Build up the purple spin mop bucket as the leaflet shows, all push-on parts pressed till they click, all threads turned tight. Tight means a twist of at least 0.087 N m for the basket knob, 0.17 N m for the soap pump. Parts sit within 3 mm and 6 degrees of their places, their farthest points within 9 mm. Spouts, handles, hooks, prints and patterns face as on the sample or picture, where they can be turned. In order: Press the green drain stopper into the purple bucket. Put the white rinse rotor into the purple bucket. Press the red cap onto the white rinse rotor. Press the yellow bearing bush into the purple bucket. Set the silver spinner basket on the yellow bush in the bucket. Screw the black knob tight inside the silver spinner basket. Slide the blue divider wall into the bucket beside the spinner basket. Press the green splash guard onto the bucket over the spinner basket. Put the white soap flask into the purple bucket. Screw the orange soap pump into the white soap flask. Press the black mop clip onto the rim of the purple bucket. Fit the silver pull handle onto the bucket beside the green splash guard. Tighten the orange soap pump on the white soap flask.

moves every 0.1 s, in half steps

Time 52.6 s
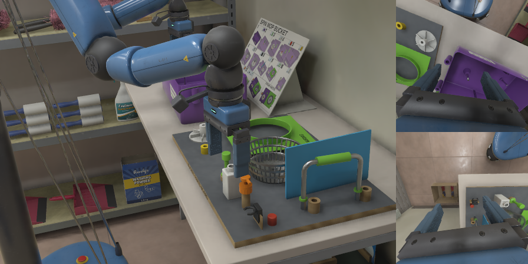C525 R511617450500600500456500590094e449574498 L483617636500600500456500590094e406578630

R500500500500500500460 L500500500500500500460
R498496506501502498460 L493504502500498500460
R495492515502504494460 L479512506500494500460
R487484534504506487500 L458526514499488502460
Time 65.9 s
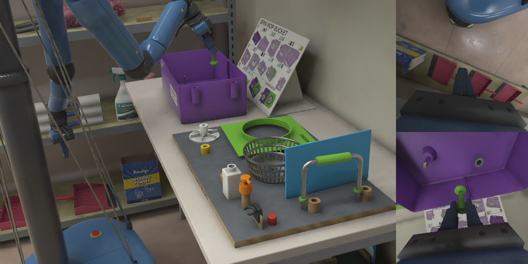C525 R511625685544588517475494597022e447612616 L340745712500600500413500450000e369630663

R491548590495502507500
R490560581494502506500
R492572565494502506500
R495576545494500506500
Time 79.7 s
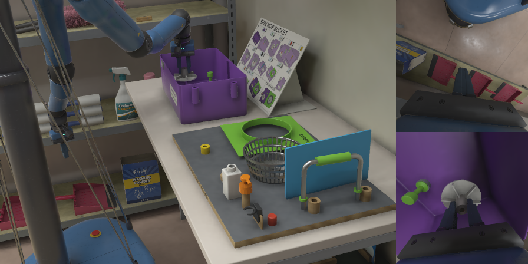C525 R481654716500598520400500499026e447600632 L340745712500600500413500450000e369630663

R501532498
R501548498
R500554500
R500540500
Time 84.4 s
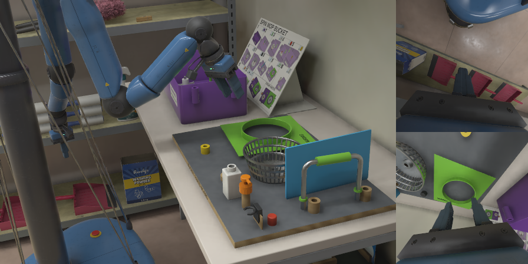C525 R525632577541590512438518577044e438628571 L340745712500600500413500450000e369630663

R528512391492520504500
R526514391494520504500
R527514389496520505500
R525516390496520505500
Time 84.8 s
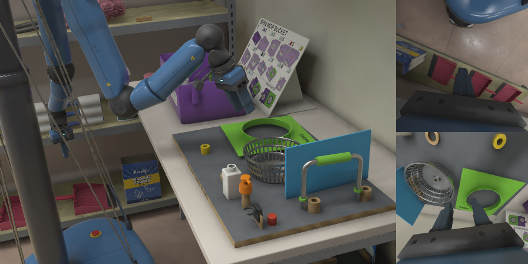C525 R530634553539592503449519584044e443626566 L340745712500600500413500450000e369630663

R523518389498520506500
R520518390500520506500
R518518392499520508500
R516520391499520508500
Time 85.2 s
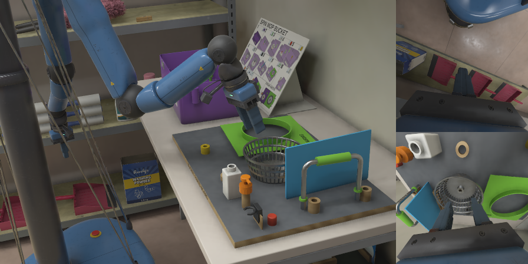C525 R535638529534594497462517591044e451623558 L340745712500600500413500450000e369630663

R514520390501520509500
R511520391503520510500
R509520393504520508500
R506522394504520508500
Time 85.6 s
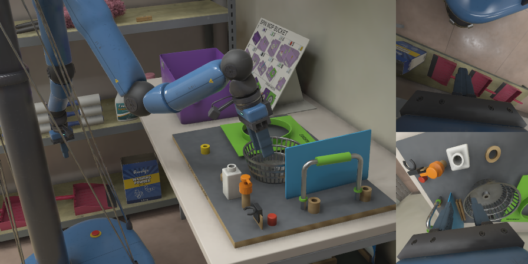C525 R537643505527596495475512596044e458617547 L340745712500600500413500450000e369630663

R504524393505518510500
R503532397507518511500
R502540401507518511500
R499552415507518509500
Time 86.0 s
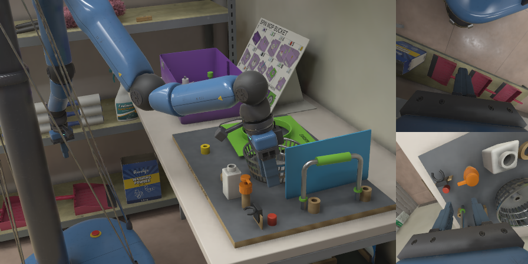C525 R538650482518598497488505599044e466607533 L340745712500600500413500450000e369630663

R499560432507518509500
R498554459506514508500
R500538481502508505500
R500520494
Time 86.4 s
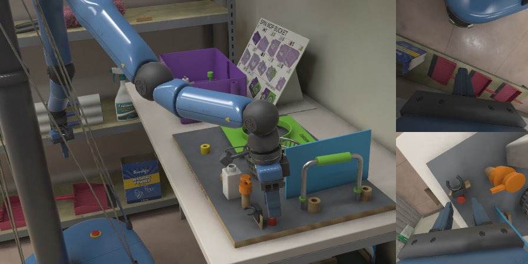C525 R537662472512599500498500600044e471597525 L340745712500600500413500450000e369630663

R500504500500500500500
hold
hold
hold
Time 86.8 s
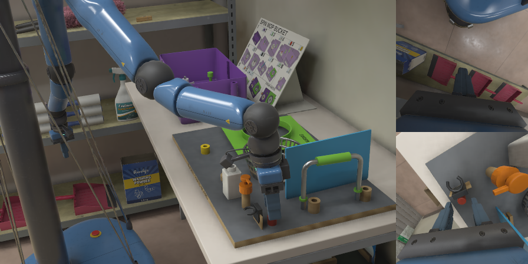C525 R537662472512599500498500600044e471597524 L340745712500600500413500450000e369630663

R500512500
R500526500500500500486
R499530502
R500528500
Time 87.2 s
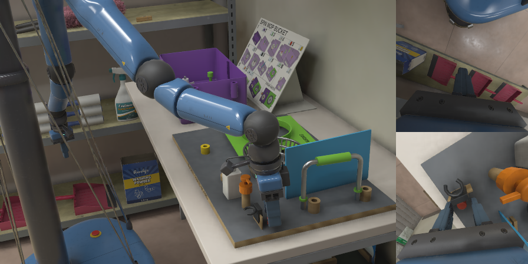C525 R537668472512599500498500600041e471596524 L340745712500600500413500450000e369630663

R500518500
hold
hold
R498498499500500500470
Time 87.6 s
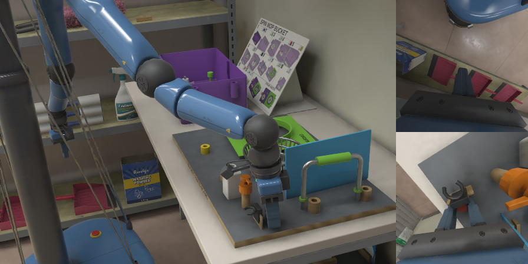C525 R537669472512599500498500600023e472595524 L340745712500600500413500450000e369630663

hold
hold
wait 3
R500492500
R501480503
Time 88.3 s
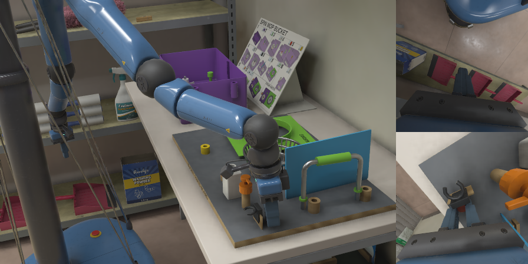C525 R537668472512599500498500600020e472596524 L340745712500600500413500450000e369630663

R499460515
R497442531
R497436556499500497500
R495440579499498497500
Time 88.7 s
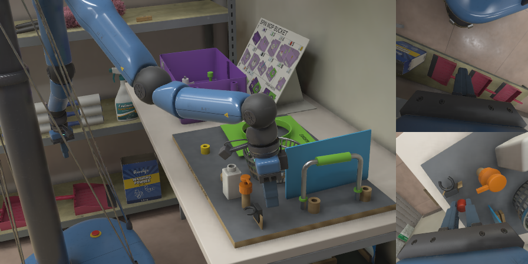C525 R537657478513599500498501600020e468603530 L340745712500600500413500450000e369630663

R493452595496494494500
R495460602493490491500
R492468605493488489500
R492472605496486488500
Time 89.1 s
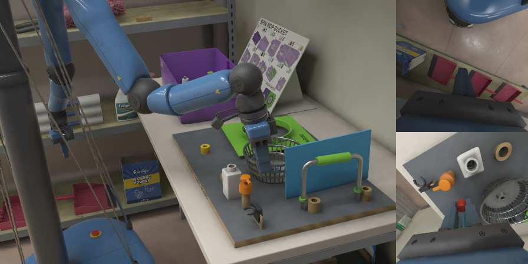C525 R536648500519598495492506599020e460615544 L340745712500600500413500450000e369630663

R489476607496486488500
R488478606495488490500
R487478608497488490500
R485478607500486489500
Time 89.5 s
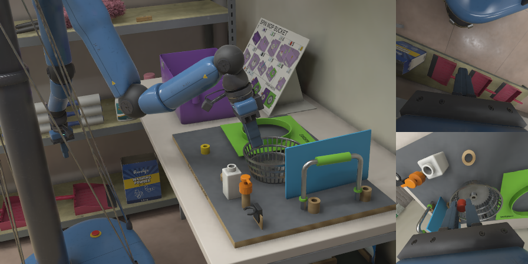C525 R533642523528596494483511598020e451622556 L340745712500600500413500450000e369630663

R482478608500486489500
R481478608501486490500
R479478607501486492500
R479480607503486492500
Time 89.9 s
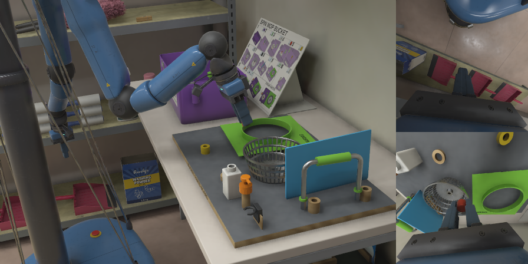C525 R528637547536593497474513596020e442626565 L340745712500600500413500450000e369630663

R479480607505486493500
R476480608505486493500
R474482608506486496500
R474484608508486496500
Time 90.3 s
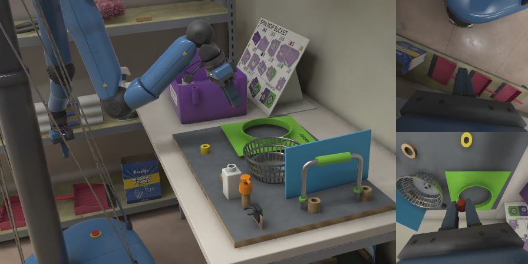C525 R523633571541591503465512593020e436628571 L340745712500600500413500450000e369630663

R474486608508486496500
R474486609507486498500
R474488609506486500500
R474492609508484501500
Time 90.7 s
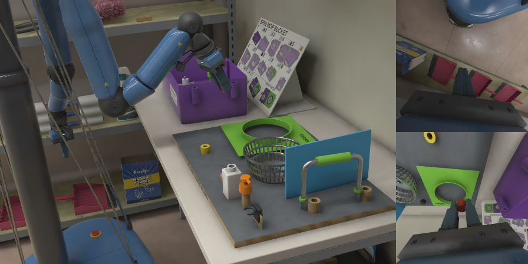C525 R517630595541590511456509589020e433628574 L340745712500600500413500450000e369630663

R475494610508484501500
R475496610508486503500
R474498609507486505500
R473500611506484506500
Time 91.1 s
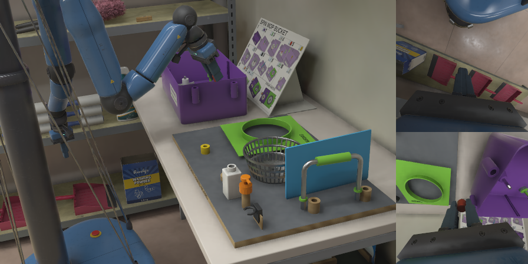C525 R511629619538590520446504584020e435628579 L340745712500600500413500450000e369630663

R473502611504484506500
R474504609502486505500
R472506609502486507500
R470508608502486507500
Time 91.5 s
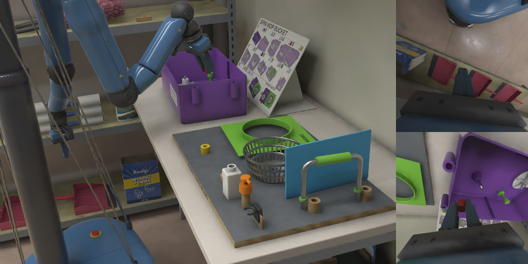C525 R505630643531591525437500578020e438626588 L340745712500600500413500450000e369630663

R470510608500486506500
R470510606497486508500
R470512606497486508500
R469512606495486507500
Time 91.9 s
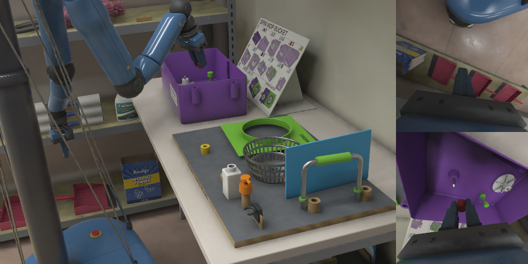C525 R498632666524593527429498571020e442622599 L340745712500600500413500450000e369630663

R467514605495488509500
R467516603493488508500
R467518603491486507500
R465520602491486507500
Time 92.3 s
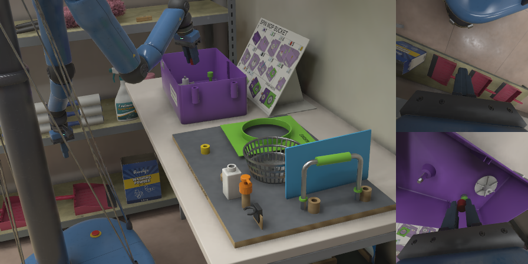C525 R491636689516596522423498564020e444615614 L340745712500600500413500450000e369630663

R466526600491488507500
R468534595489488507500
R470546583487488506500
R476556568488488504500
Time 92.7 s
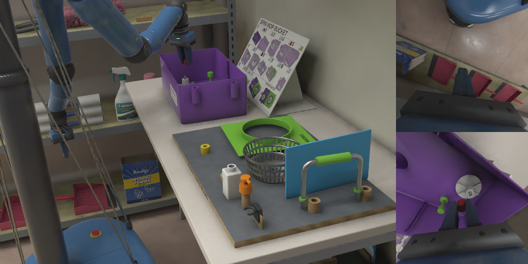C525 R483644710509599514418499557020e445603630 L340745712500600500413500450000e369630663

R484550543492490504500
R493536519495494502500
R498518506
R500504500
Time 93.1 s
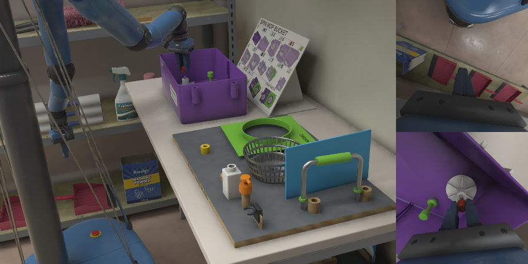C525 R481652716507599510415500552020e446596636 L340745712500600500413500450000e369630663

hold
hold
hold
R500506500
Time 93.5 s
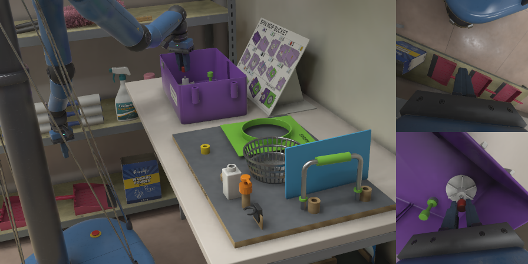C525 R481652716507599510415500553020e446596636 L340745712500600500413500450000e369630663

R500514500
R502522501
R502526501
R500524500
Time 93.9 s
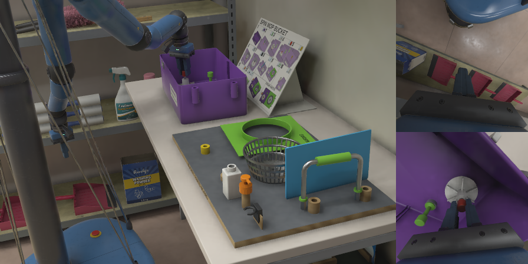C525 R481657716506599510415500553020e446596636 L340745712500600500413500450000e369630663

R500522500
R500522500
R500522500
R500526500
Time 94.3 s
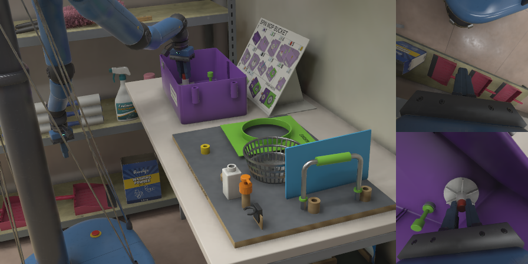C525 R481660716507599511415500553020e446595637 L340745712500600500413500450000e369630663

R500534500
R500538500
R500540500
R500538500
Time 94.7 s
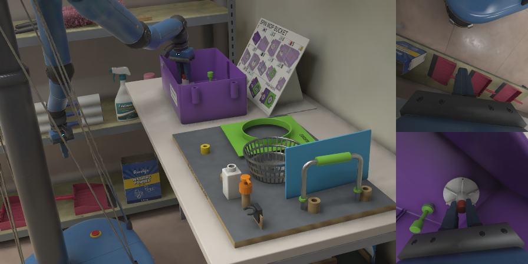C525 R481661716507599511415500553021e446594637 L340745712500600500413500450000e369630663

hold
hold
R499516497
R499500497
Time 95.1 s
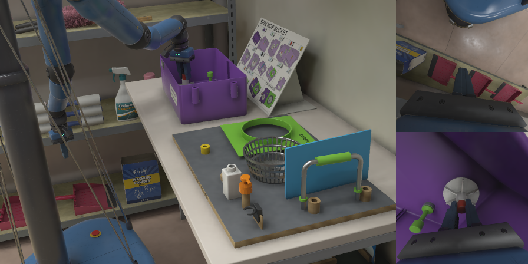C525 R481661716507599511415500553020e446595637 L340745712500600500413500450000e369630663

R499496497
hold
hold
hold
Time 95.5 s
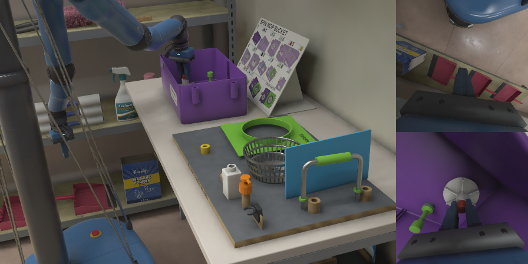C525 R481661716507599510415500552020e446596637 L340745712500600500413500450000e369630663

R498496499499500502500
R498496499499500502513
hold
hold
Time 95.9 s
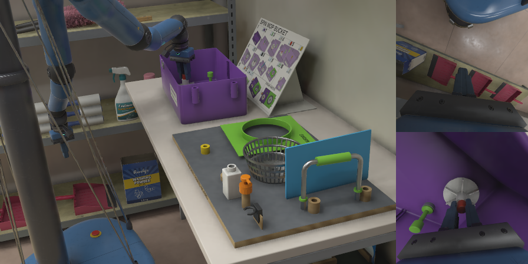C525 R481661716507599510415500553020e446596637 L340745712500600500413500450000e369630663

hold
hold
hold
hold
hold
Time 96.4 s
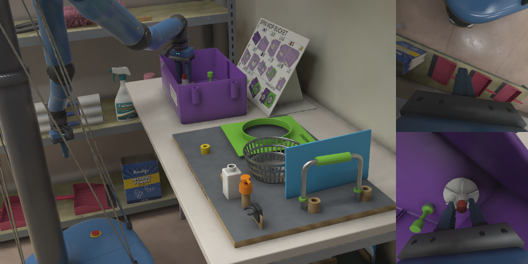C525 R481661716506599510415500553033e446595637 L340745712500600500413500450000e369630663

R500490500
R500480500
R500470500
R501466498
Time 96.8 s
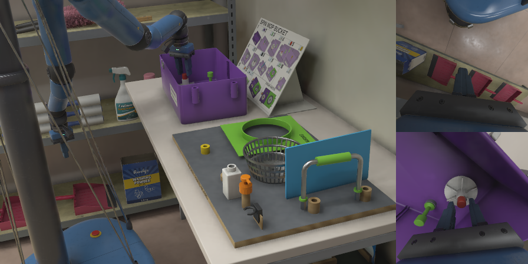C525 R481656716506599510415500553033e446596636 L340745712500600500413500450000e369630663

R501478498
hold
hold
hold
R500492500e500492500 L500492500e500492500
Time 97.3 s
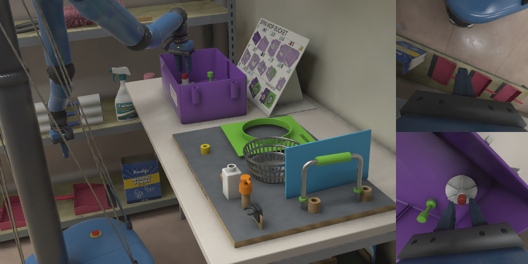C525 R481654716506599510415500553033e446596636 L340745712500600500413500450000e369630663

R500480500e500480500 L500480500e500480500
R500466500e500468500 L500468500e499466502
R498456499e500460500 L500456500e501460498
R498448499e500458500 L500446500e505458491
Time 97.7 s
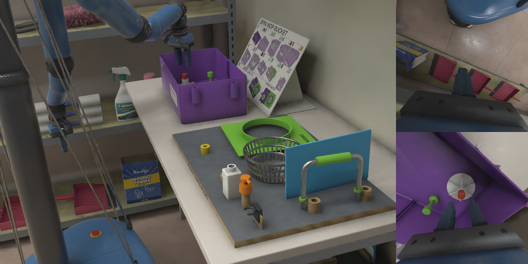C525 R481646716506599510415500553033e446589636 L340736712500600500413500450000e369623663

R500450500e500460500 L500450500e505458493
R500456500e500460500 L501458498e501460498
R500460500e500460500 L501462498e500460500
R500462500e500460500 L500462500e499460502
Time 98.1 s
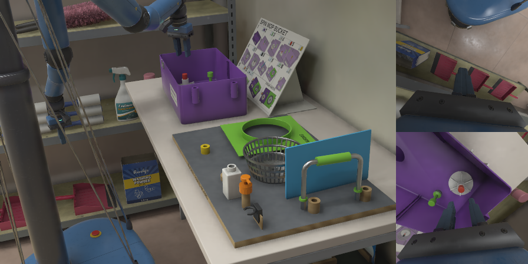C525 R481636716506599510415500553033e446580636 L340727712500600500413500450000e370614662

R500462500e500460500 L500460500e499460502
R500462500e500460500 L500462500e499460502
R501460498e500462500 L500462500e499460502
R501460498e500462500 L500462500e499460502
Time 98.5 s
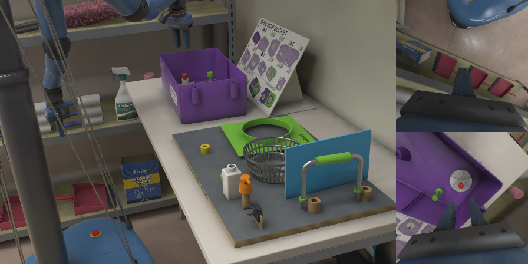C525 R481627716506599510415500553033e446571636 L340718712500600500413500450000e370605662

R500462500e500460500 L498460499e500460500
R500464500e500460500 L498462499e499460502
R500470500e500460500 L500470500e495460509
R498484499e500474500 L500484500e495472509
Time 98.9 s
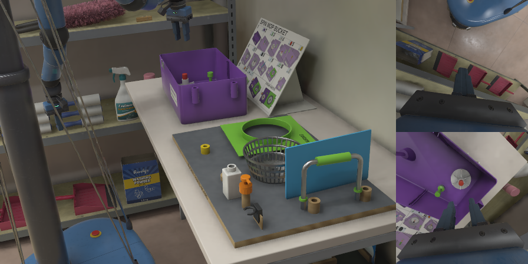C525 R481620716506599510415500553033e446562636 L340711712500600500413500450000e369596663

hold
R500500500
hold
hold
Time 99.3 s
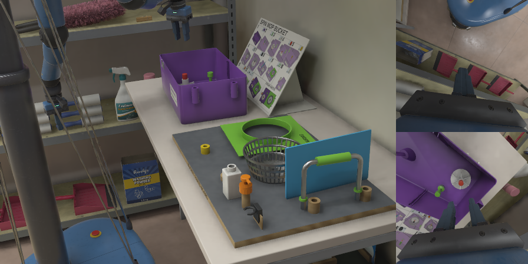C525 R481620716506599510415500553033e446561636 L340711712500600500413500450000e369595663

hold
R502498484500500500517
R505498463
R508502435
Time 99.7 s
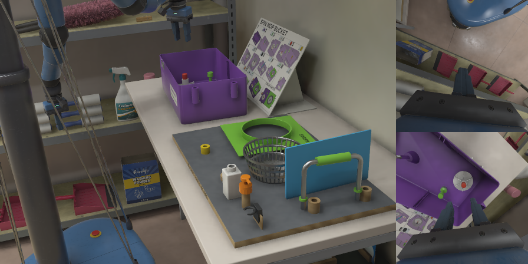C525 R482620711506599510415500553047e446565633 L340711712500600500413500450000e369595663

R513502411
R514506397
R516508391
R516510391497500501500
